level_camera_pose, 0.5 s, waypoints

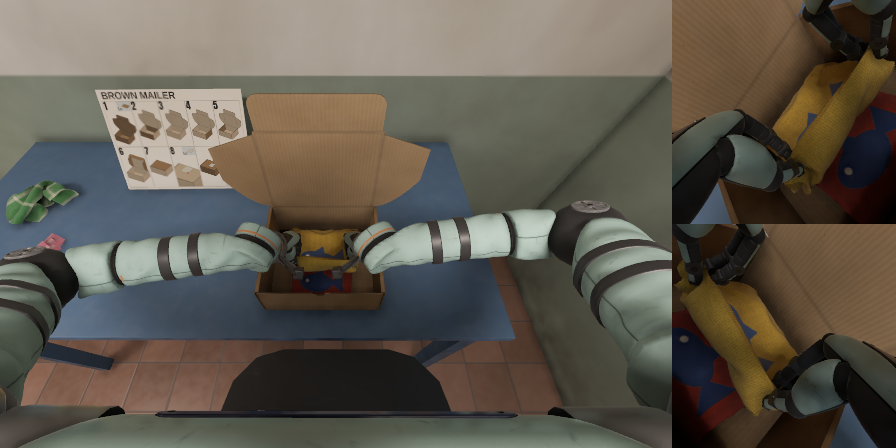R 39 598 310, 0 100 -10, -25 9 96, 1, tips 13 29 106, 18 43 106, 3 42 107. L -102 597 310, 0 100 -9, -26 -9 -96, 0, tips 17 -36 104, 17 -50 105, 3 -40 104. Base. Head 0 54. Camera 705, 0 82 57, 100 0 0
R510650327500600490475509596001t500500500i500500500m500500500 L475649327500600491474491404000t500500500i500500500m500500500 B500500500 E500500

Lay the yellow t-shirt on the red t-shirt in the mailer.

R509652324500598482475517595000t505542475i497475485m501484490 L475652324500598482474483405000t502467479i500523488m502510494
